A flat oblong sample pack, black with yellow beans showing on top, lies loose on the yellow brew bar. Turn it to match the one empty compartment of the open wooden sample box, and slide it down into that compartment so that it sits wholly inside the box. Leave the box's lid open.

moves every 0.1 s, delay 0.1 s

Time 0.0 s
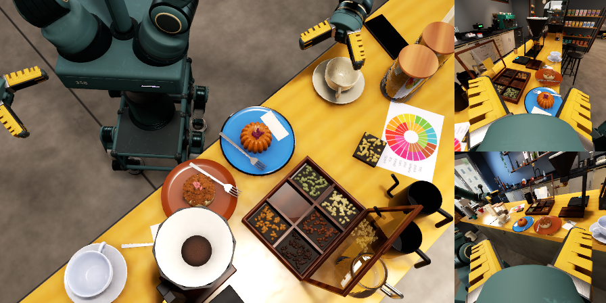C569 R404684346596519479475521405087e347631428 L556685376452519414415513550087e507635433

hold
L507503498502500500500
L518507494505499499500
L532514490509498498500
L544520485513498496500
L548525483515498495500
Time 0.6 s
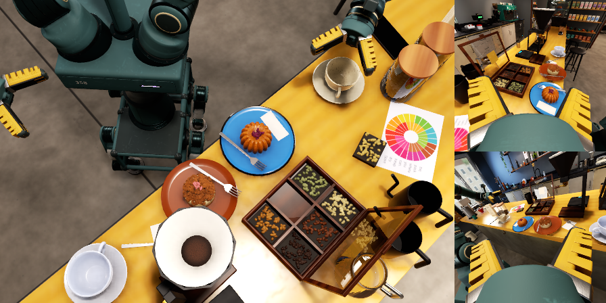C569 R404684346596519479475521405087e347631428 L565689373454527416414510550087e512637431

L547529482516498494485
L544533481517497494500
L540537481517497493500
L535541480518498492500
L530545480519499491500
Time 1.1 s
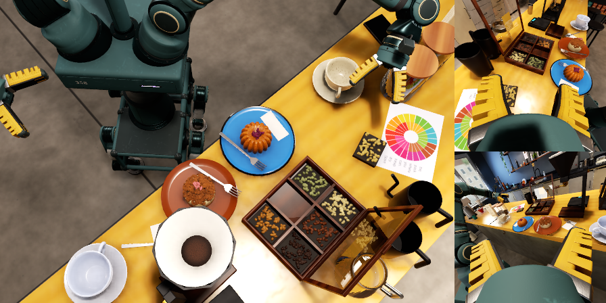C569 R404684346596519479475521405087e347631428 L588705364461555426413505550073e528651423

L523547481519499491500
L516548482519499491500
L509547483518500491500
L504544485518500491500
L500538488515500492500
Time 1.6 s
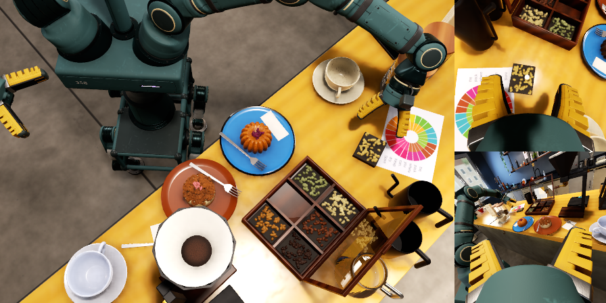C569 R404684346596519479475521405087e347631428 L597729355471581449414501551073e536664411

L498530491510500495500
L497519495505500497500
hold
hold
hold
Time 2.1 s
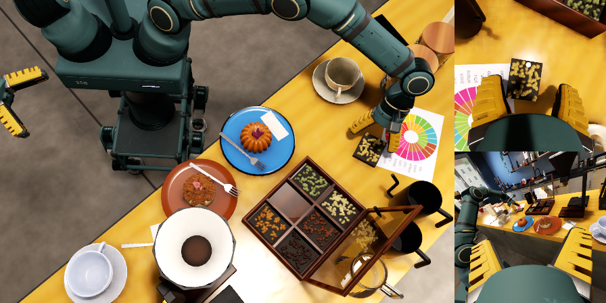C569 R404684346596519479475521405087e347631428 L597739351477589460414500551073e536667405

L500501500
L500504496
L500506492500501501500
L500509489
L501511489499501500500
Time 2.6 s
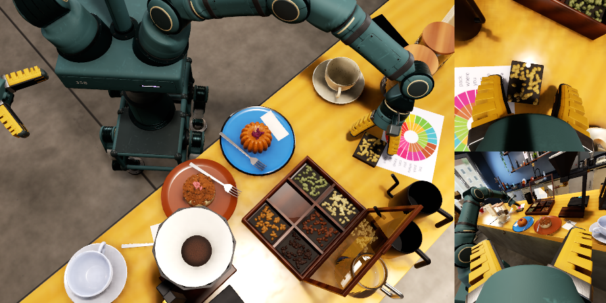C569 R404684346596519479475521405087e347631428 L597742349476588460414500551073e537670403

L500510492
L500507496
hold
hold
hold
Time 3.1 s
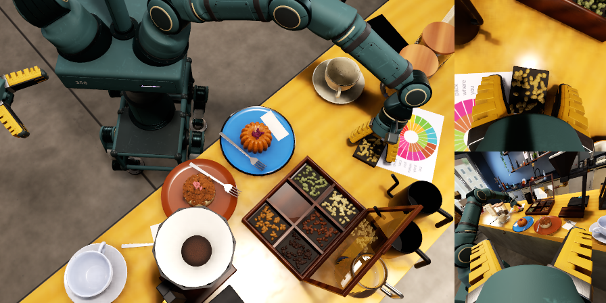C569 R404684346596519479475521405087e347631428 L597745346476588459414500552073e538672402

L500500500500500500480
hold
hold
hold
hold
hold
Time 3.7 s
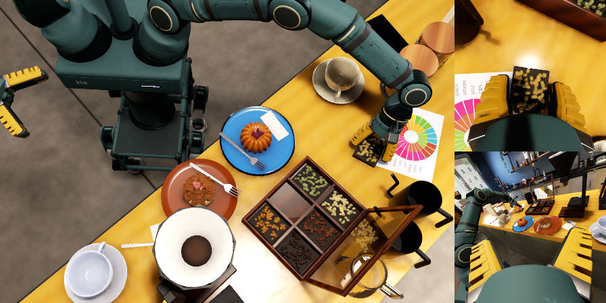C569 R404684346596519479475521405087e347631428 L597745346476588459414500552060e538672402

hold
L500501500500500500490
hold
hold
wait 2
L500501500500500500493
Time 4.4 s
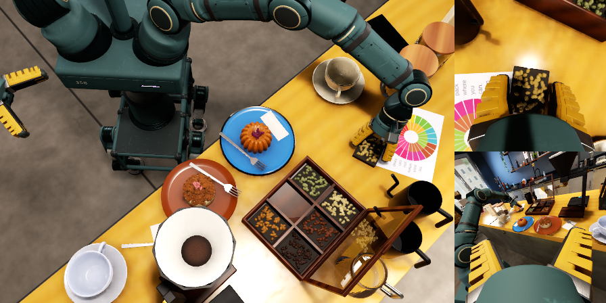C569 R404684346596519479475521405087e347631428 L597745346476588459414500552059e538672402

hold
L500501500500500500504
hold
L500497500
L500489500
L499479499501497500500
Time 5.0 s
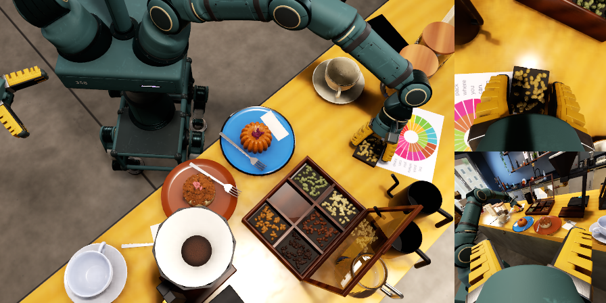C569 R404684346596519479475521405087e347631428 L597745347476588459414500552060e538672402

L496471497501492500500
L489469492501487500500
L480474486501483499500
L473483482501481499500
L471491480501481500500
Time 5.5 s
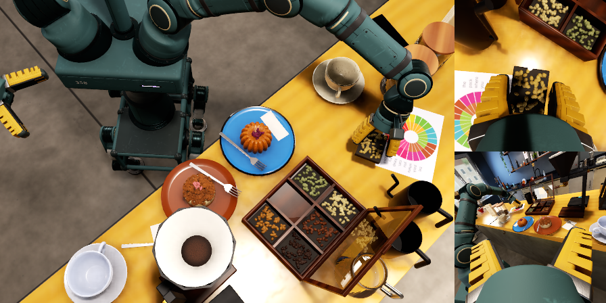C569 R404684346596519479475521405087e347631428 L592732343483589457407500537060e531661403

L472496481501480500500
L473499482501481500500
L474499482500481500500
L474500482500481500500
L474500482500480500500
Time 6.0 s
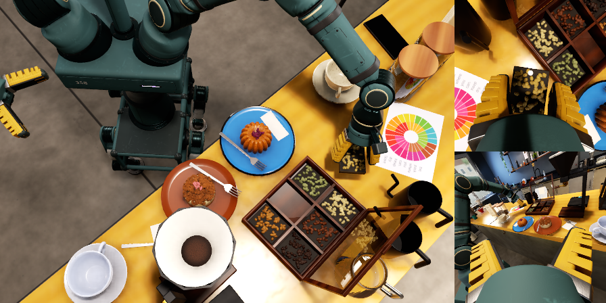C569 R404684346596519479475521405087e347631428 L578730334498589455400500503059e519650403

L474500483501480500500
L474499483500481500500
L473500482500481500500
L473500482499480500500
L472501481499480499500
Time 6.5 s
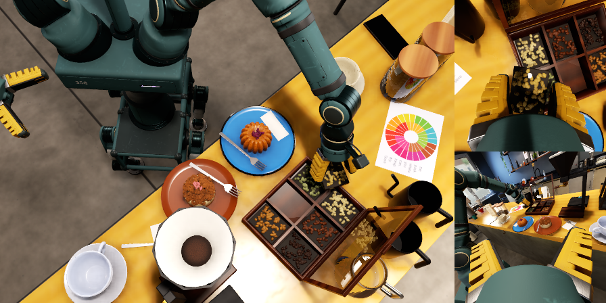C569 R404684346596519479475521405087e347631428 L565729325514589457405500469059e509644400

L471501481499480499500e466496478
L470502480500481500500e456499470
L470502480500483500500e446503463
L472504481500485499500e443508462
L476506484499488499500e449512467
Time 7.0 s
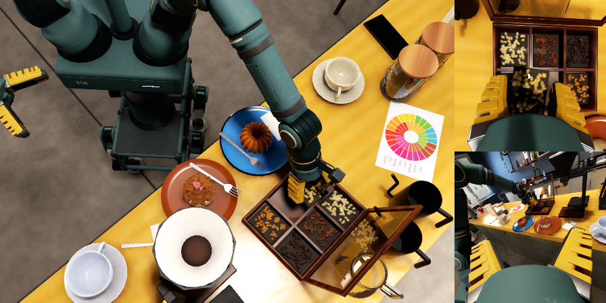C569 R404684346596519479475521405087e347631428 L550730315528589463421500439059e490643388

L483509489499492499500e463513475
L491509494e480510485
L497506498
hold
hold
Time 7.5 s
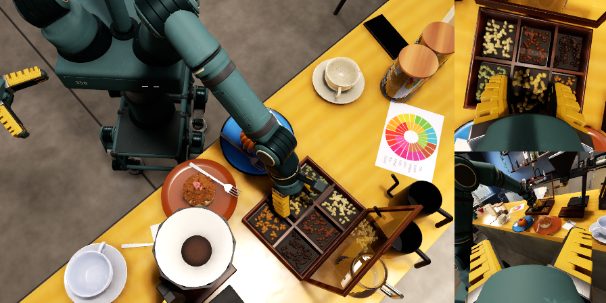C569 R404684346596519479475521405087e347631428 L543734310533588466428500430059e474648377

hold
L500501500
L499502500
L499504500e497502496
L499504499e496503495
L499505499e497504495
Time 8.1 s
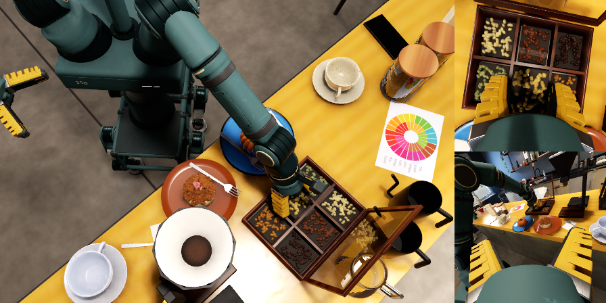C569 R404684346596519479475521405087e347631427 L542735310533588466428500430059e473648375

L500505500e497504496
L500505501e497504496
L500504500e498503496
L500505500e498504496
L501505500e498504496
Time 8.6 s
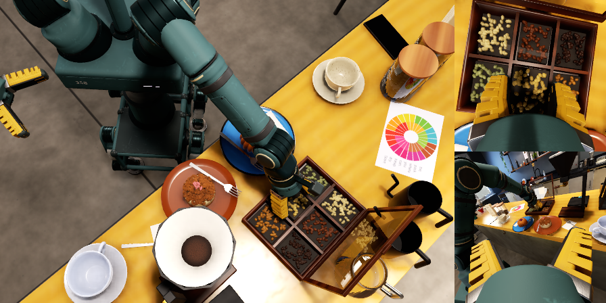C569 R404684346596519479475521405087e347631428 L542737309533588466428500430059e472650373

L500505501e497504496
L500503500e497503496
L500503500e497503497
Le499502498
hold
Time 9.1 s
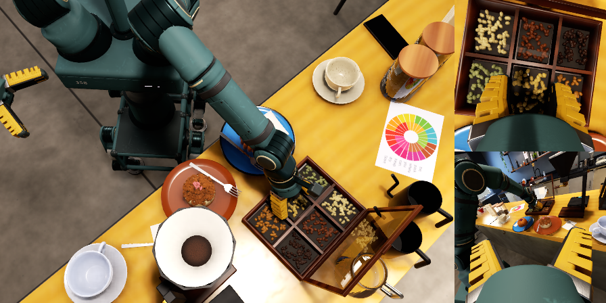C569 R404684346596519479475521405087e347631428 L542739309533588466428500430059e471652372

hold
L500501500500501500512
hold
hold
hold
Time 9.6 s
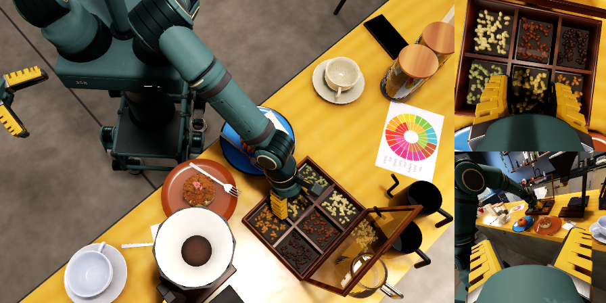C569 R404684346596519479475521405087e347631428 L542739310533588465428500431063e471652372

hold
hold
L500497500
L500491500e490501499
L498483502500500500517e485499500
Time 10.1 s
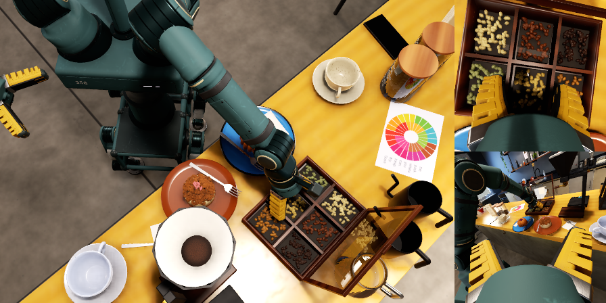C569 R404684346596519479475521405087e347631428 L542739310533588466428500431070e471652372

L495475504e484493506
L492468509e482488512
L488464514e475488515
L483464517
L480467519
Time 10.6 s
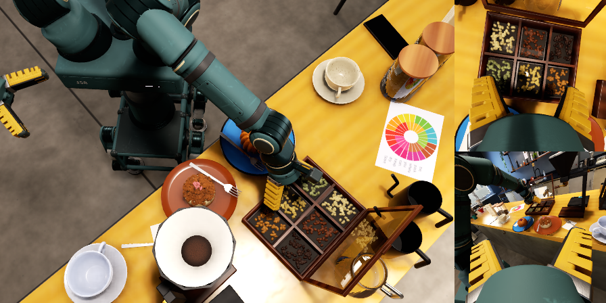C569 R404684346596519479475521405087e347631427 L537722315533588465428500431087e459646378

L481471520e472490519
L485478517e473497512
L488485512e480499508
Le491499504
L499499502
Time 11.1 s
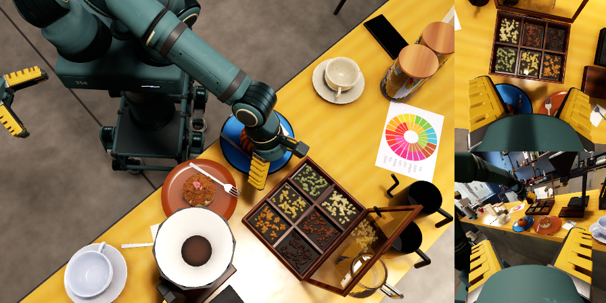C569 R404684346596519479475521405087e347631428 L530712322533588465428500431087e449643385

hold
hold
hold
hold
hold
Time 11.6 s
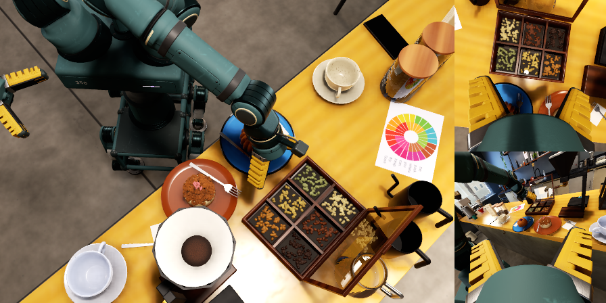C569 R404684346596519479475521405087e347631428 L530712322533588466428500431087e448643385

hold
hold
hold
hold
hold
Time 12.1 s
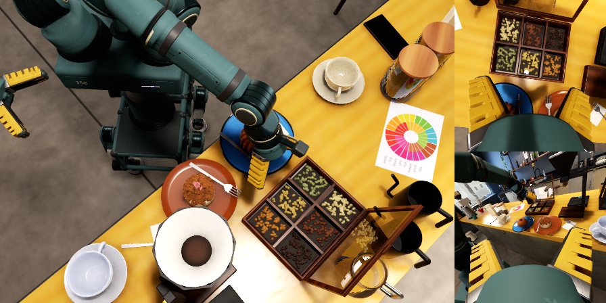C569 R404684346596519479475521405087e347631428 L530712322533588466428500431087e448643385

done
